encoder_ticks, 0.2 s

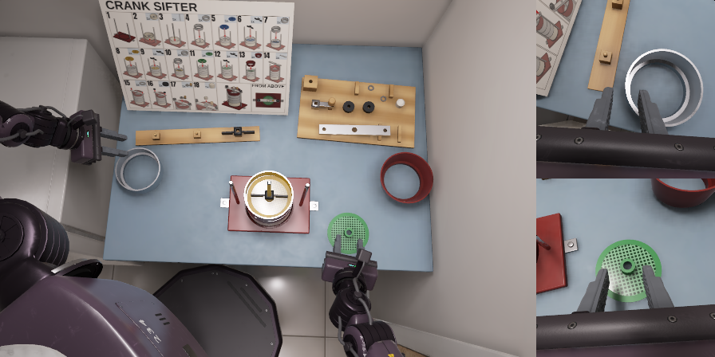R joints 68 40 -125 100 8 -29 -96, 480 -62 52, 56 43 -71, 60 -80 -1, 40. L joints 83 118 -139 105 -13 19 -141, 228 470 71, 48 -32 -82, -55 -84 0, 29. Torso joints 906. Base. Camera 272 -22 1109, 16 18 -97, 75 -66 0
2817,2508,626,3184,2139,1720,955,40,2991,3392,462,3239,1896,2265,445,29,906,0,0,2048

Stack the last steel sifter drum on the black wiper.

2817,2507,627,3184,2137,1721,956,40,2999,3337,414,3222,1957,2252,479,29,905,0,0,2048
